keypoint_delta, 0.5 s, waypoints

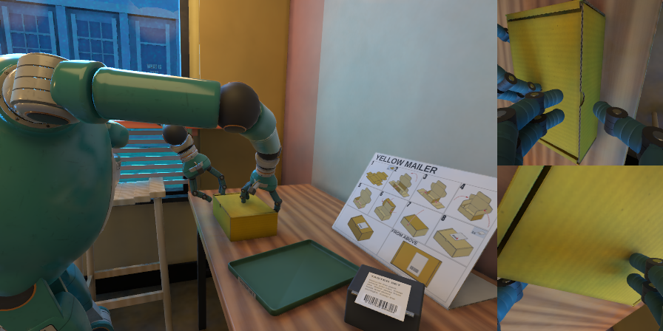R 47 319 911, -6 89 45, -86 -27 43, 100, tips 0 -59 146, 12 58 147, -12 57 147. L -107 279 889, 49 86 16, -82 51 -26, 30, tips 0 22 145, 12 -25 147, -12 -24 147. Base. Camera 401, 1 20 98, 100 -3 0

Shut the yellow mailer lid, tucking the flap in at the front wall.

R508505483488491536493479515t500500500i500499500m500500500 L506470545460509486460529486t500500500i500505499m500503499 B500500500
